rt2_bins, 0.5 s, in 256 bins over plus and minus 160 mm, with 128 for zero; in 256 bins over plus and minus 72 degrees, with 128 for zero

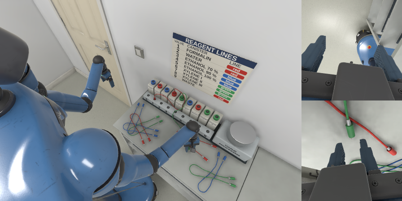R 472 -347 42, -18 -18 -97, 71 -70 0, 31. L 500 427 162, 0 0 -100, 0 -100 0, 94. Base. Camera 109 -391 1065, 41 39 -82, 62 -78 -6

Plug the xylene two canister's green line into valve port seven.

0 122 124 110 135 121 128 216 128 128 128 128 128 128 0 128 128 128
